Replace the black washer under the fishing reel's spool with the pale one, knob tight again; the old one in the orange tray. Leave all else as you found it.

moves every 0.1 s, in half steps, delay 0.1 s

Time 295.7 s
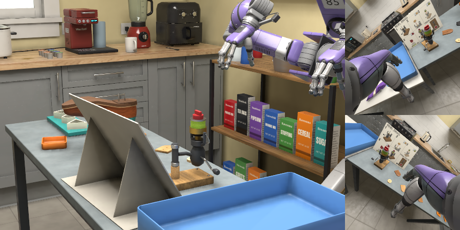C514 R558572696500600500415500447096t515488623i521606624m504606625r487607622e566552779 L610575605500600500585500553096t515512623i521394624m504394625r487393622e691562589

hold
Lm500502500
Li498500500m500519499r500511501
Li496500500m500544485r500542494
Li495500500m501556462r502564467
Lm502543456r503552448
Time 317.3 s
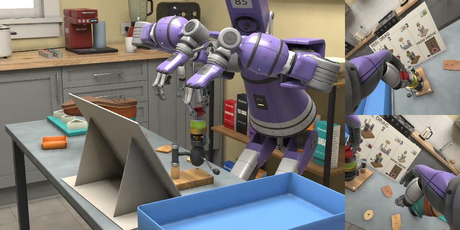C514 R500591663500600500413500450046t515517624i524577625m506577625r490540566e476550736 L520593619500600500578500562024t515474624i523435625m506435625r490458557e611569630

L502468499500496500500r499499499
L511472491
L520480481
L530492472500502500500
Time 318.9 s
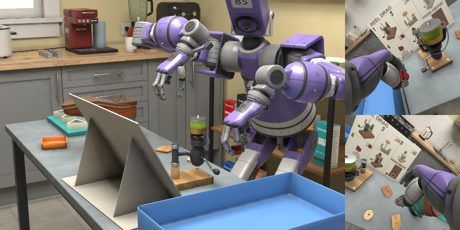C514 R500591663500600500413500450046t515517624i524577625m506577625r490540566e476550736 L546618596500600500586500551023t515473624i524435625m506435626r489457556e636580632

L500598500t501486496e504526505
L500582500t501485496i499506498
L501570502t501486496
L500546500
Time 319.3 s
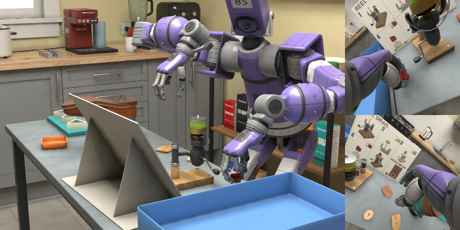C514 R500591663500600500413500450046t515517624i524577625m506577625r490540566e476550736 L546638596500600500586500552023t515473624i524435625m506435626r489457556e637586633

L500530500
L500518500
L500514500
hold
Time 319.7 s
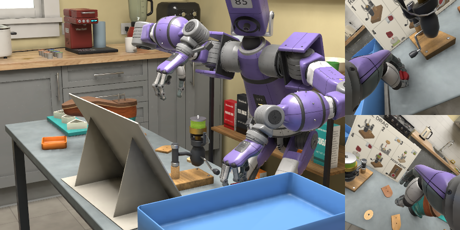C514 R500591663500600500413500450046t515517624i524577625m506577625r490540566e476550736 L546644596500600500586500552023t515474624i524435625m506435626r489457556e636589634

L500502500
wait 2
Lt501493499i500503500m500504499
Lt500501500i500501500m500501500
Li500499500m500499500
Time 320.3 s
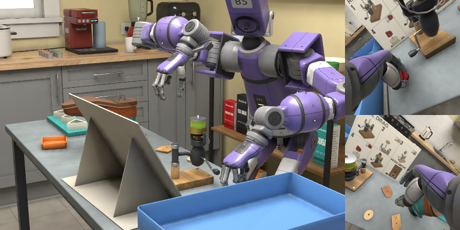C514 R500591663500600500413500450046t515517624i524577625m506577625r490540566e476550736 L546645596500600500586500552024t515474624i524435625m506435625r489457556e636589634

Lt500501500i500498500m500498500
Lt500501500i500497500m500497500
Lt500502500i500497500m500497500
Lt500509500i500491500m500489500r500501504
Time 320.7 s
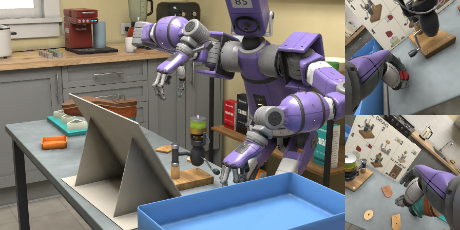C514 R500591663500600500413500450046t515517624i524577625m506577625r490540566e476550736 L546645596500600500586500552028t515476624i524433626m506433626r489457556e636589634

Lt500516499i500486500m500482499r501502506
Lt500518499i500485500m500480499r501503507
Lt500508500i500489500r500501505
Li500493499m500498500r500500504
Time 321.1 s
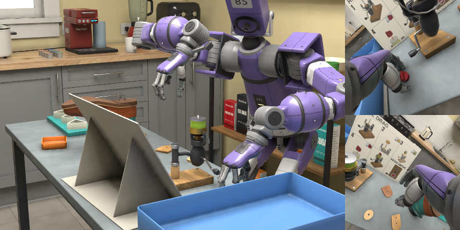C514 R500591663500600500413500450046t515517624i524577625m506577625r490540566e476550736 L546645596500600500586500552056t515490624i524420626m507416625r490459561e636589634

Lt500498501i500498500m500503501
L500490500m500504501r500500502
L498472501i500501500
L500448500i500501500
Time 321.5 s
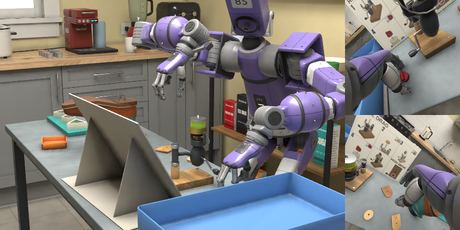C514 R500591663500600500413500450046t515517624i524577625m506577625r490540566e476550736 L546644596500600500586500552062t515492625i524415625m506414625r490460565e636589634

L500426500m500501500
L500408500
L500402500e498464494
L500396500e495458493
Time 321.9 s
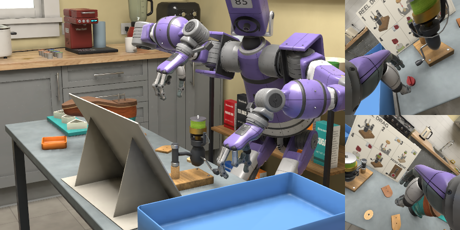C514 R500591663500600500413500450046t515517624i524577625m506577625r490540566e476550736 L546630596500600500586500552061t515491625i524415625m506415626r490460566e637585633

L500396500e491460493
L500398500e484466494
L498394501e482464494
L489402509500502500500e471462493
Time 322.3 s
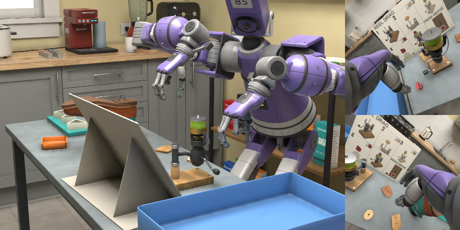C514 R500591663500600500413500450046t515517624i524577625m506577625r490540566e476550736 L546607596500600500586500552061t515491625i524416625m506416626r490460566e635576632

L472412525e465464493
L453432542
L435464558
L427484563500502500500
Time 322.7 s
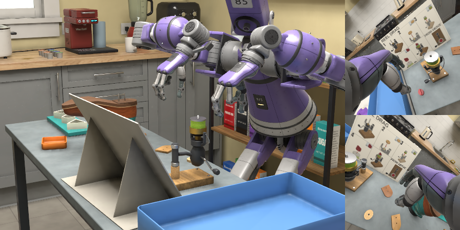C514 R500591663500600500413500450046t515517624i524577625m506577625r490540566e476550736 L540588601500600500586500551061t515491625i524416625m506416626r490460566e628569630

L429496563
L439508556
L448520546
L464530533e478506500
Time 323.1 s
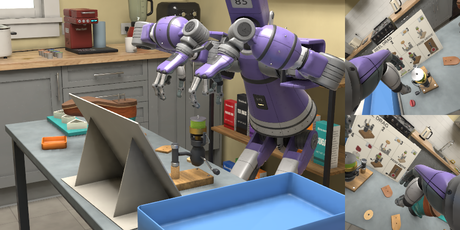C514 R500591663500600500413500450046t515517624i524577625m506577625r490540566e476550736 L525586614500600500587500550061t515491625i524416625m506416626r490460566e615567630

L483538516
L497542503
L500542500
L500538500
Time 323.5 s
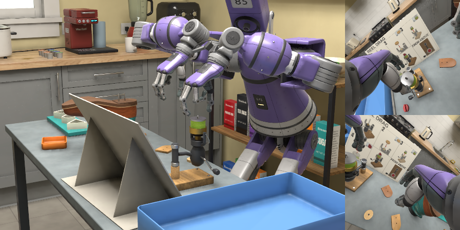C514 R500591663500600500413500450046t515517624i524577625m506577625r490540566e476550736 L520594619500600500587500550061t515491625i524416625m506416626r490460566e612570629

L500536500
L500526500
L500512500
hold
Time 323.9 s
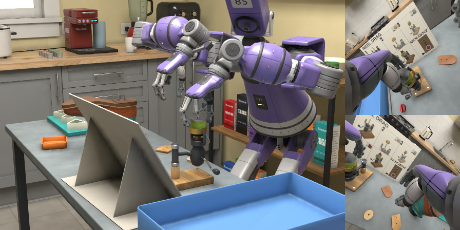C514 R500591663500600500413500450046t515517624i524577625m506577625r490540566e476550736 L520601619500600500587500550061t515491625i524416625m506416626r490460566e614574629

hold
hold
Lt500497500i500505500m500505500
L502498499
Lt500496500i500505500m500505500
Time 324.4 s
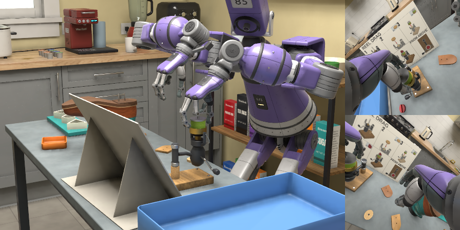C514 R500591663500600500413500450046t515517624i524577625m506577625r490540566e476550736 L520602619500600500587500550057t515490625i524418625m506418626r490460566e614574629

Lt500497500i500505500m500506500
Lt500496500i500505500m500506500
Li500505500m500506500
Lt500496500i500505500m500506500
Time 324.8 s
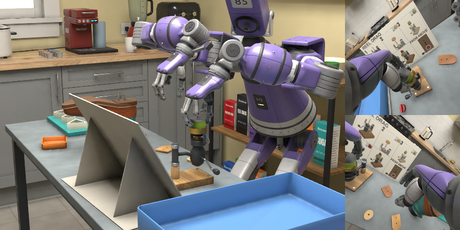C514 R500591663500600500413500450046t515517624i524577625m506577625r490540566e476550736 L520602619500600500587500550046t515486625i524424625m506425626r490460566e614574629

Lt500495500i500505500m500506500
Li500505500m500506500
Lt500495500i500505500m500501500
Lt500496499i500501500m500503499
Lt501489498i499504499m500506498r500500498
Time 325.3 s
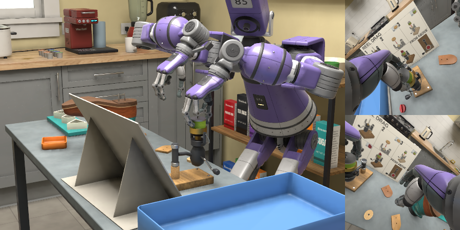C514 R500591663500600500413500450046t515517624i524577625m506577625r490540566e476550736 L520602619500600500587500550038t515483625i524430626m506429626r490460566e614574629

Lt501484497i499506498m500509497r500500497
Lt501487498m500508498
Lr500500497
Lr500500497
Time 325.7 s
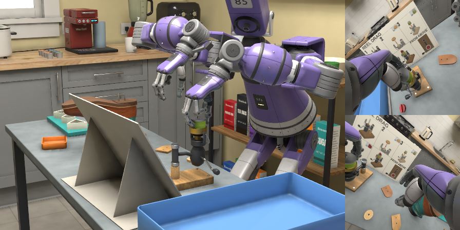C514 R500591663500600500413500450046t515517624i524577625m506577625r490540566e476550736 L520602619500600500587500550036t515481624i524430625m507430626r490460563e614574629

Lm499507497
Lr500500497
hold
Lt501486498m500507498r500499497
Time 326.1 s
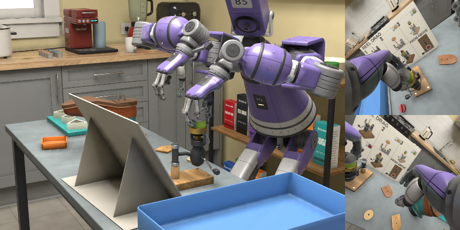C514 R500591663500600500413500450046t515517624i524577625m506577625r490540566e476550736 L520602619500600500587500550036t515481624i524430625m506430625r490460560e614574629

Lt501486497
Li499506499m500508498r500499498
Lt501486497r500499498
Lt501486497r500499499
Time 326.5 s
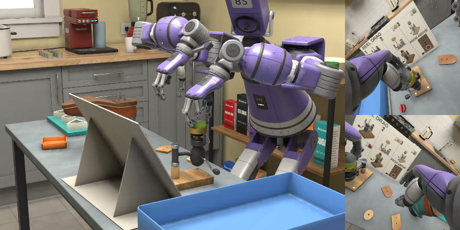C514 R500591663500600500413500450046t515517624i524577625m506577625r490540566e476550736 L520602619500600500587500550036t515481624i524429625m506430626r490459557e614574629

Lt500485497i499507498m500509497r500498499
Li499508498
hold
Lt501484497
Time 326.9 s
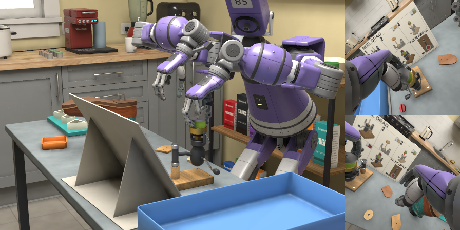C514 R500591663500600500413500450046t515517624i524577625m506577625r490540566e476550736 L520602619500600500587500550036t515481624i524430625m506430626r490456556e614574629

L500492500
L500476500
L498464501t501483497
L500458500
L500456500
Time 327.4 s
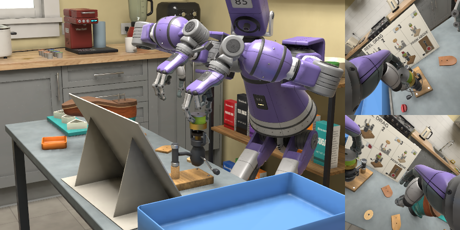C514 R500591663500600500413500450046t515517624i524577625m506577625r490540566e476550736 L520597619500600500587500550035t515481624i524430625m506430626r490456556e613572629

L500456500e492474501
L500456500e490470502
L500458500
L500456500500502500500
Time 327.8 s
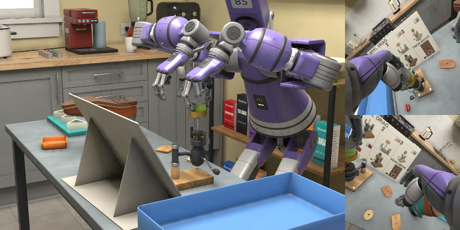C514 R500591663500600500413500450046t515517624i524577625m506577625r490540566e476550736 L520589619500600500587500550035t515481624i524430625m506430626r490456556e611567630

L500458500
R503500492 L507464491
R511498476500498500500 L520476474
R520498455500496500500 L530492459
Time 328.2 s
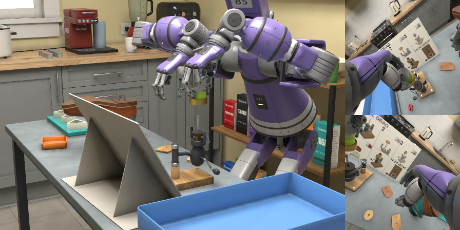C514 R500591663500600500413500450046t515517624i524577625m506577625r490540566e476550735 L520579618500600500587500549035t515481624i524430625m506430626r490456556e610563630

R528498434500494500500 L538510447
R536498420500492500500 L544524436
R541496411500490500500 L553530425t500483497
R542496410498490501500 L556528422e541512500
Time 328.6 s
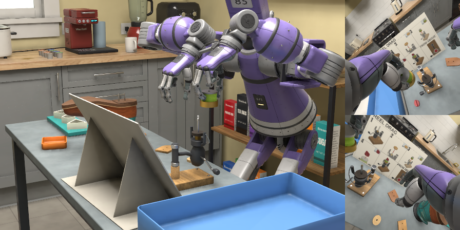C514 R506591649500600500416501446046t515517624i524577625m506577625r490540566e483550724 L529580607500600500587500549035t515481624i524430625m506430626r490456556e616565630

R542498409498492501500 L558530421
R539498412498492501500 L555528425
R536496420498492501500 L551528426
R528500438498494501500 L542524441
